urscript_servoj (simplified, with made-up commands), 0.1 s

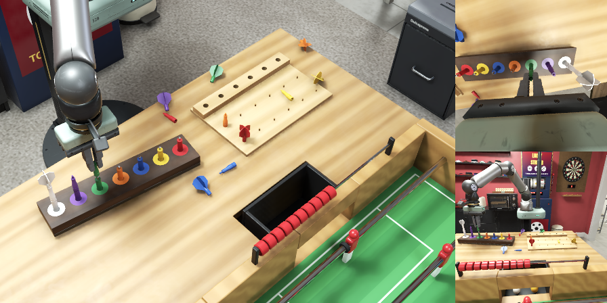R joints 28 50 -5 70 4 61 -25, 591 -335 120, 0 0 -100, -15 -99 0, 7. Torso joints 517. Base. Camera 1377 -716 1130, -47 45 -76, 68 73 1
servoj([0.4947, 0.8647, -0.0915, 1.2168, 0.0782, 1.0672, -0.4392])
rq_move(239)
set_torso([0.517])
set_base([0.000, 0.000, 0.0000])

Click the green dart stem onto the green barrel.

servoj([0.4951, 0.8712, -0.0908, 1.2192, 0.0787, 1.0587, -0.4396])
rq_move(255)
